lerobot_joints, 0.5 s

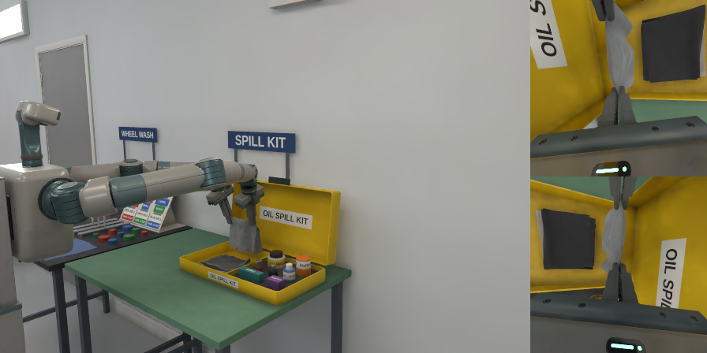R joints 102 34 -111 65 -72 57 -60, 840 -264 193, 34 24 -91, 94 -9 33, 3. L joints 93 -14 -98 29 88 -70 -44, 843 -122 176, 35 -7 -94, -94 -3 -34, 4. Torso joints 737. Base. Camera -503 -1559 697, 73 66 -16, 67 -74 -1
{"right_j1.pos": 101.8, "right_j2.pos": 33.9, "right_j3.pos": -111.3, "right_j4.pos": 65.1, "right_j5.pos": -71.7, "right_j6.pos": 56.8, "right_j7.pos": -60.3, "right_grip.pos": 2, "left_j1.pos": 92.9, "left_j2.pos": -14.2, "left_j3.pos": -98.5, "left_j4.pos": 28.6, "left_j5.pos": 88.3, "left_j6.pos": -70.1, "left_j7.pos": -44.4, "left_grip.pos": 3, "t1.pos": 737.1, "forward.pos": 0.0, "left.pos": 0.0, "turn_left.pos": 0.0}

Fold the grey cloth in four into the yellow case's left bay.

{"right_j1.pos": 101.8, "right_j2.pos": 33.7, "right_j3.pos": -111.3, "right_j4.pos": 65.2, "right_j5.pos": -71.8, "right_j6.pos": 56.7, "right_j7.pos": -60.0, "right_grip.pos": 0, "left_j1.pos": 92.9, "left_j2.pos": -14.4, "left_j3.pos": -98.4, "left_j4.pos": 28.4, "left_j5.pos": 88.3, "left_j6.pos": -70.1, "left_j7.pos": -44.5, "left_grip.pos": 0, "t1.pos": 737.1, "forward.pos": 0.0, "left.pos": 0.0, "turn_left.pos": 0.0}
